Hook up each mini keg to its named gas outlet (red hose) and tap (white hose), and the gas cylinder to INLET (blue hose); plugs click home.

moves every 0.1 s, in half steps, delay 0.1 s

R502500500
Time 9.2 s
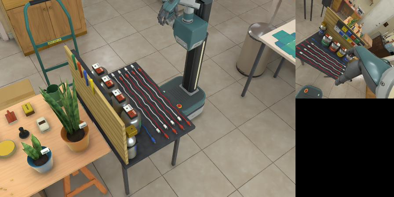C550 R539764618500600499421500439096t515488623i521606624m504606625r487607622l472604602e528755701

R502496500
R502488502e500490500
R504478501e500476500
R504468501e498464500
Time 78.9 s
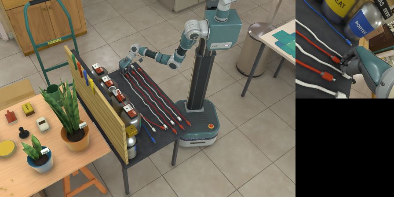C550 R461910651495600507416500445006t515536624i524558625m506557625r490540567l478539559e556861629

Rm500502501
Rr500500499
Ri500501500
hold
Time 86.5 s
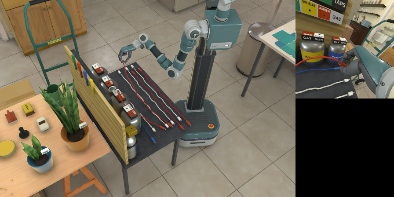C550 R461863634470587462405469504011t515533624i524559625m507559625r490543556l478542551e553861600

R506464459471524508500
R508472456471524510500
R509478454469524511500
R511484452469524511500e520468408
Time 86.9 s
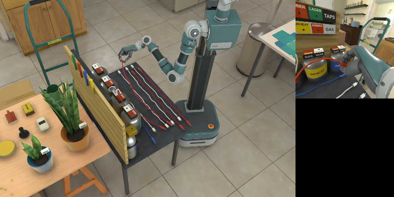C550 R461855625456575451410466528011t515533624i524559625m507559625r490543556l478542551e555857584

R513490452469522511500e524462407
R515492453470522513500
R515494455470522513500
R515496455470522513500
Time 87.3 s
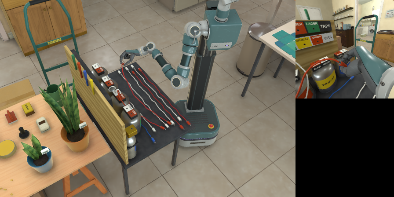C550 R463853614442559445420467550011t515533624i524559625m507559625r490543556l478542551e562848566

R514498457470522513500
R514498459470522513500
R514500459470522513500e533444440
R514500459470522513500e532444447
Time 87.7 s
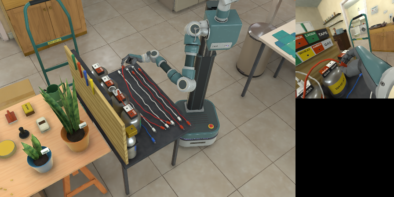C550 R465852606430544444430473566011t515533624i524559625m507559625r490543556l478542551e568841555

R512500460470522515500e534450454
R508502460470522515500
R502504459470522513500
R491504455470522513500t503520493
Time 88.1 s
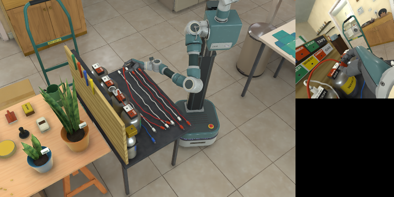C550 R467851596416522450446484583011t515533624i524559625m507559625r490543556l478542551e578828544

R485502454471522510500e511462478
R489500469481514507500e502472484
R496500488e497490494
hold
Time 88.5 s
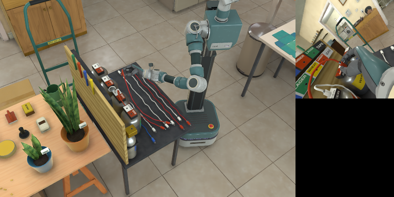C550 R464852588410509458458495590011t515533624i524559625m507559625r490543556l478542551e579823541

hold
hold
hold
R503498504
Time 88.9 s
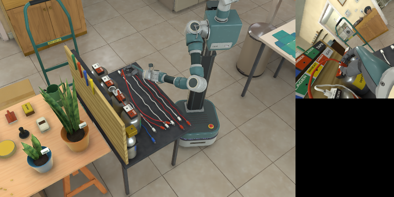C550 R464852588410509458458495590011t515533624i524559625m507559625r490543556l478542551e579823541

R503498506
hold
hold
hold
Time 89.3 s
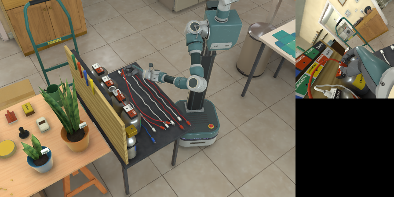C550 R464852589410509458457495590011t515533624i524559625m507559625r490543556l478542551e579823541

R468500489497500496500
R436500475495500495500
R418502468493502493500e432482492
R424504469495502493500e434480494
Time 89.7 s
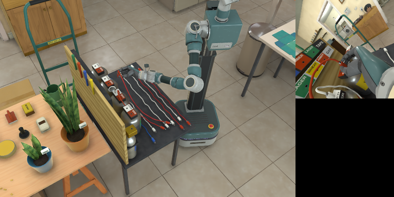C550 R453852584410510458458499591011t515533624i524559625m507559625r490543556l478542551e571821540

R437506473495500495500e445490500
R450508479e461502508
R466512487e474512512
R481516493
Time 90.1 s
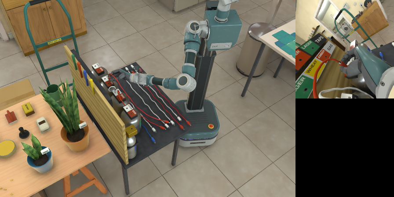C550 R442854579410512458458501591011t515533624i524559625m507559625r490543556l478542551e562821541

R494512499
R500502500
Ri499492497m498488494
hold
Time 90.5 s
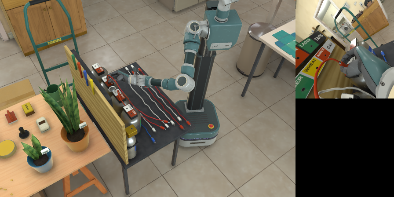C550 R441856579410512458458501591011t515533624i524559625m507559625r490543556l478542551e562822542

hold
hold
Rm500489495
hold
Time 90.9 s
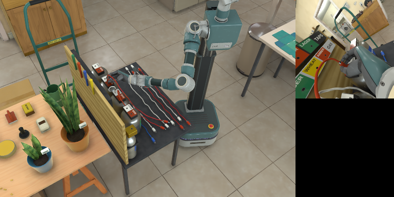C550 R441856579410512458458501591011t515533624i524559625m505559625r490543556l478542551e562822542

R502500502500500498500
R502508502503500495500
R500512500505500495500
R502514500
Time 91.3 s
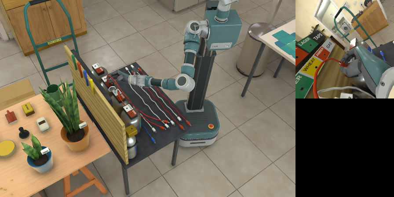C550 R441858578410515458458500591011t516533624i524559625m506559625r490543556l478542551e562823542

R502512500
R504512497
R503508495
R502506500t500520493
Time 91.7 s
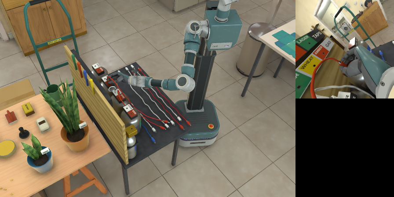C550 R441859578410515458458500591011t516533624i524560625m506559625r490543556l478542551e563824543

R501504504
R500502502
hold
R502500500
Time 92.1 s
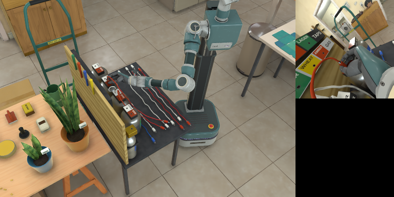C550 R441859578410515458458500591011t516533624i524560625m506559625r490543556l478542551e562824543

hold
hold
R502510500507500503500t500524491i498490496m499487494e502516510
R502518498513500506500t501530487i497486495m499484492
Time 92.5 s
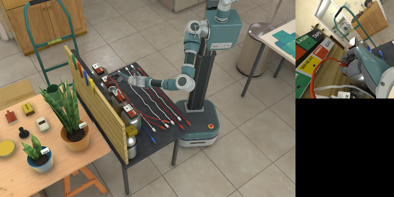C550 R441859578410515458458500591011t516533624i524560625m506559625r490543556l478542551e563824543

R502520498513500504500t501531486
R504518499509500503500t501532486i497485495m500483492
R502518502i497484494
R501518504504500497500t500531486
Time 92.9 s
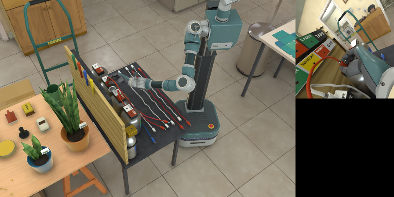C550 R441860578410513460458490590010t517534624i524560626m505558625r490543556l478542551e563828545

R499518504t503532485i497483493m500484492
R498520502502500498500
hold
R500518498
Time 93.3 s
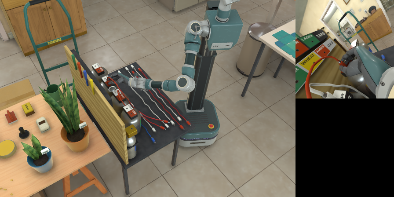C550 R441861578410513459458488590010t518534624i525560626m506558625r490543556l478542551e562828546

R500510500495500491500
R500502500488500490500
R500502502489502492500
hold
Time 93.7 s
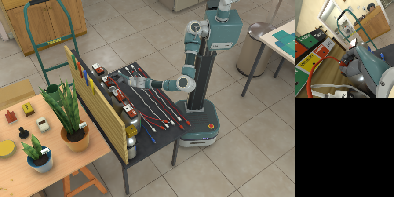C550 R441860578410514459458495591010t517533624i524560625m506558625r490543556l478542551e564828545

hold
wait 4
R500502502t501517494i498492497m500492496
Rt501500500i500499500m500499500
R502500502t500499500i500501500m500501500
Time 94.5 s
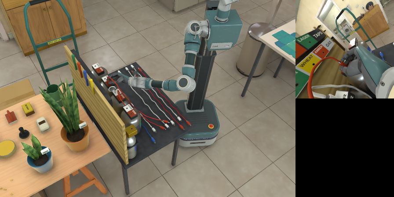C550 R441860578410515459458495591011t517533624i524560625m506558625r490543556l478542551e564828545

R502496502502500500500t500499500i500502500m500502500
R502488500512500498500t500499500i500503500m500502500
R500478500524502496500t500498500i500503500m499503500
R502472500530504495500t499497500i500503500m500505500r500498504l500499503
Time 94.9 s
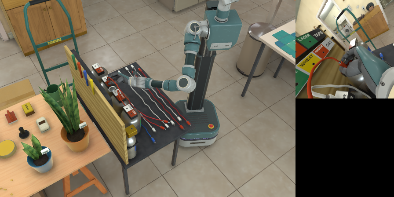C550 R441859578410518460458491590017t517530625i524562626m506561625r490543556l478542551e565827544

R502472500532504495500t499498500
R502474500532504495500t499500500r500498507l501498506
R500476498530504495500i499501500l500499503
R500484500518502497500t499501500r500500504l500500503
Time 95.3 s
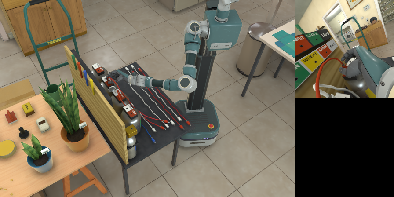C550 R440855578410530469460472587022t516528625i524565626m506565625r490541562l478540556e566825543

Rr500500502l500500502
Rr500500502
hold
Rt500504500i500497500m500497500r500500501l501499502
R502498502t500506500i500495500m500495500
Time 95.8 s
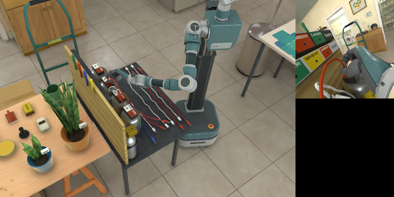C550 R440853578410532471460467586021t515529625i523565626m506565625r490541565l478540558e566825542

R500496500i500494500m500495500
Rt500505500i500494500m500495500
Rt500505500i500494500m500495500
Rt500505500i500494500m500495500
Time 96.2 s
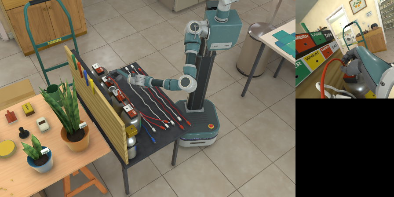C550 R440853577410532470460467586008t515535625i524558626m506559625r490541566l479539560e566824542

R502500502t499500500i500494500m500495500
Ri500493499m500495499
R503502504i500492498m500499499
R501504504t500508498i499495498m500497498
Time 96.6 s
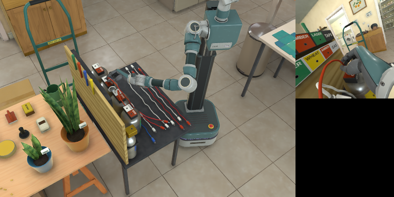C550 R440853577410532471460467586004t516535625i525553626m506554626r490541566l479539560e566824542

R500506502t501518494i497492497m500493497r500500498l500500498
R500508502t502527490i496488495m499489495r500500497
R501508504t502528488i496486494m499488494l501500497
R503508504r500500497l501501497
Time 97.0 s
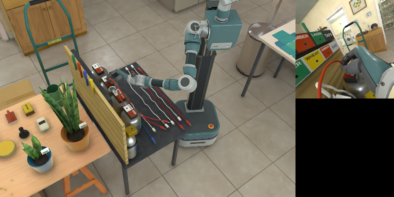C550 R440853577410532470460467586000t516538625i524552626m506554625r490541564l479539558e565824542

Rm499487493r500500497
Rr500500497l500500498
Rr500500497l500500498
Rl500500498
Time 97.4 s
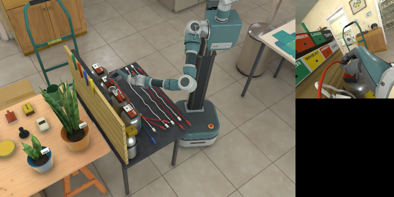C550 R440854577410532470460467586000t518539624i526551625m508554625r490540560l479539555e565824543

R500506502r500501497l500501498
R498510502l500501498
R498514500
R498516500r499501499l500501499
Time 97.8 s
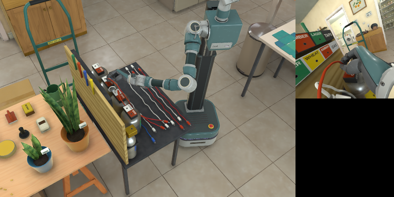C550 R440854577410531470460467586000t518539624i526551625m508554625r490541557l479541552e565824543

R498518500l500501499
R500522500r500501499
R500526500r500501499
hold
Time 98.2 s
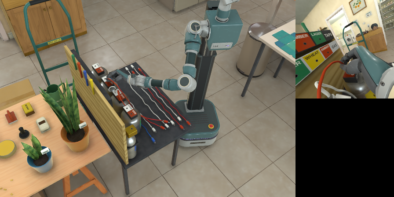C550 R440855577410531470461467586000t519541624i527552626m508555625r490542556l478542551e564824543

hold
R499510504
R499500504
R501500504
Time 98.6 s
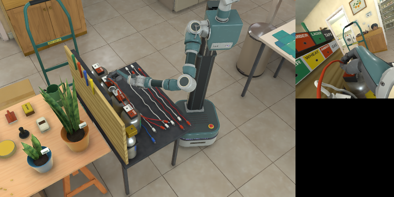C550 R439855577410531470460467586000t519542624i526552626m508555625r490543556l478542551e564824543

hold
R503502504
hold
Rt499523490m497487494
Rt498513494i496494497m498494496r500499502l500499501
R503502504t496495499i499509500m499507499r500498507l500499503
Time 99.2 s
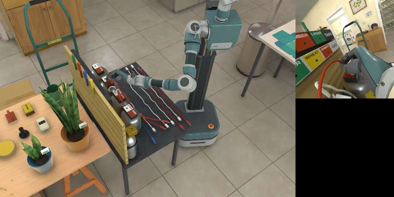C550 R439854577410532470460467586000t519542624i526552626m507554626r490543556l478542551e565825543

Rt496481501i499517500m500513500r500498506l501497506
Rt496479501i500516500m500515500l501498507
Rt498483501i499513500m500513501r500500502
R503496504t499494500i499506500m500506500r500500502
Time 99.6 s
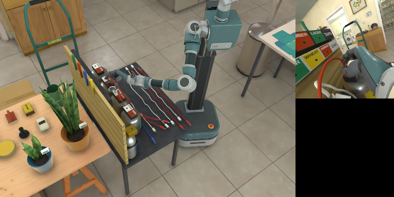C550 R439855577410532471460467586030t515524624i525569626m507568625r490540562l479539558e565825543

Rt500499500r500500502
Rt500501500r500500502
Rr500500502
hold
R502496502
hold
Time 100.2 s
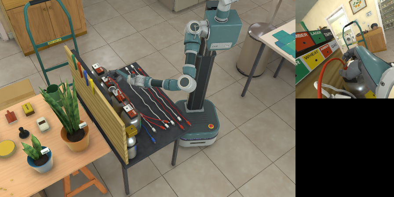C550 R439855577410532470460467586036t515521624i524573626m507572625r490540566l479539559e565825543

R504496501
R505496503
hold
R503498504
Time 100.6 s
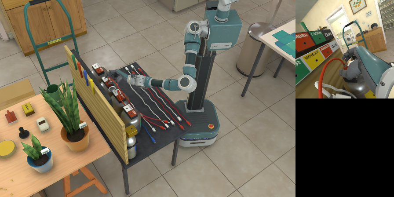C550 R440854577410532471460467586036t515521624i524573626m507572625r490540566l479539559e566825543

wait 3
R507498505
R526494512
R548492523
R570500534
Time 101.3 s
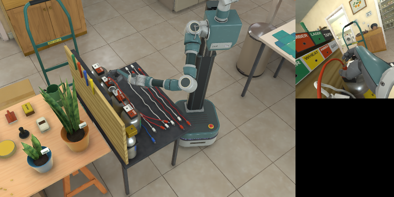C550 R442854578410532470460467586036t515521624i524573626m507572625r490540566l479539559e568825543

R579516539e555512506
R572544538e537506504
R559570531e515504504
R551590527e503512510
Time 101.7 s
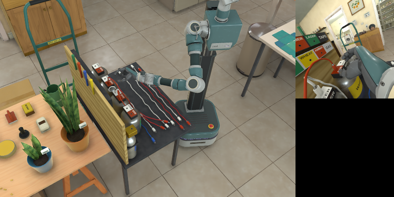C550 R456858585410532470460467586036t515521624i524573626m507572625r490540566l479539559e579828544

R544590522
R528558514
R513522506
hold
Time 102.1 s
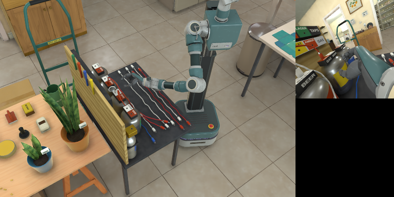C550 R465874589410532470460467586036t515521624i524573626m507572625r490540566l479539559e580831546

hold
R500498502
hold
hold
R500498502
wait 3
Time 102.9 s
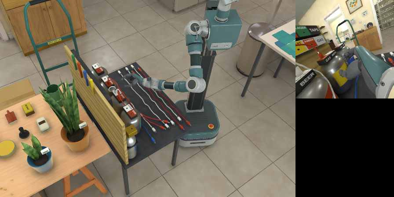C550 R465874589410532470460467586036t515521624i524573626m507572625r490540566l479539559e580831546

R510506527511490494500t500505500i500494500m500495500e504518514
R518512550523482488500e504534526
R513516561526476488500t500505500i500494500m500495500e493544535
R500516555526474488500t500501500i500498500m499500500e489550544
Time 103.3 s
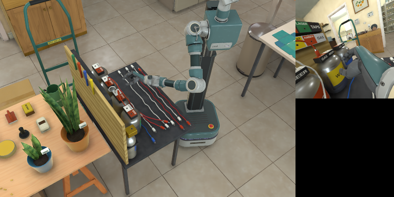C550 R467877597416542466449460576026t515526624i524567626m507567625r490540566l479539559e580837551

R492518554526474488500t501507499i499495499m499497499r500500499e486556557
R488518554526474488500t500501500i500499500m500498500r500500501e492562570
R486518557526476488500t500504499i500498499r500500499
R487516559526476488500t499499500i500502500r500500501
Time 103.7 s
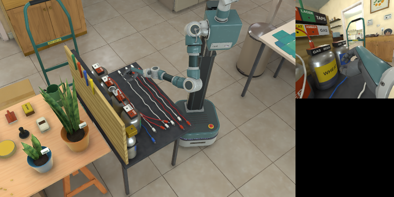C550 R465882608427556460433452557020t515529624i524564625m506565625r490540566l479539559e577849564

R487514559526476486500
R485514561526476486500
R485514561526476484500e465538578
R485512563526476484500e461532579
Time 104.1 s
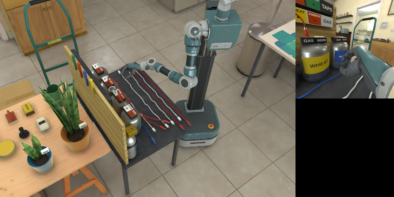C550 R462885620441570461420451534021t515529624i523565625m506565625r490540566l479539559e572858580

R485512563526478482500
R486510565526478482500
R487510563526478482500
R487508561528480484500
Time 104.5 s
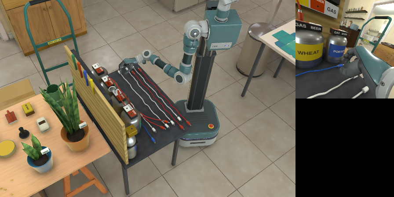C550 R459888634457584467410458512021t515529624i523565625m506565625r490540566l479539559e565863598

R486508557528480484500e465504578
R486506555528478484500e461500577
R485508551526478484500
R487510547526478484500
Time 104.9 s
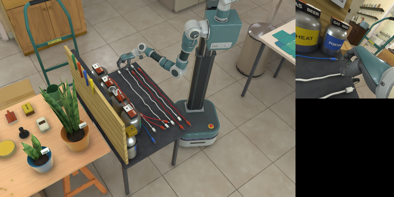C550 R457890645470593477406468493021t515529624i523565625m506565625r490540566l479539559e560863611

R490514540526476484500
R489516534526476484500
R491522524526476484500
R492530515526476484500
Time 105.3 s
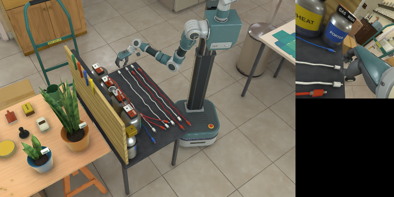C550 R454895654486599493406485469021t515529624i523565625m506565625r490540566l479539559e553861628

R495544505526476484500
R498550500524478486500e482490517
R502534498515486492500
hold
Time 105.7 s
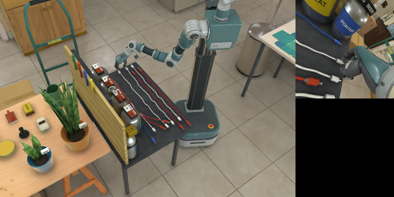C550 R454904655496600507411500455021t515529624i523565625m506565625r490540566l479539559e550859632

R502498498502500500500
hold
hold
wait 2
R502498498
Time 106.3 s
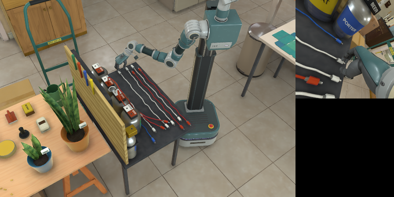C550 R454904655496600508411500454021t515529624i523565625m506565625r490540566l479539559e550859632

R503498495
hold
hold
hold
R486514486500492502500
